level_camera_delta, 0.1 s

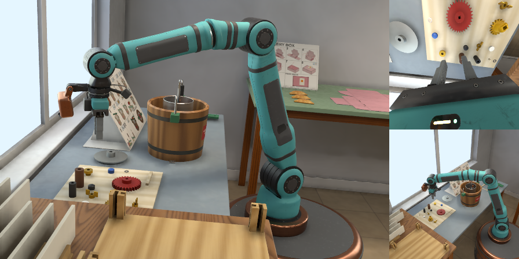R -268 465 1307, 0 100 1, 31 1 -95, 36. Base. Camera 645, 2 31 95, 100 -8 0

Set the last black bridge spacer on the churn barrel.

R469538441499489501500 B500500500
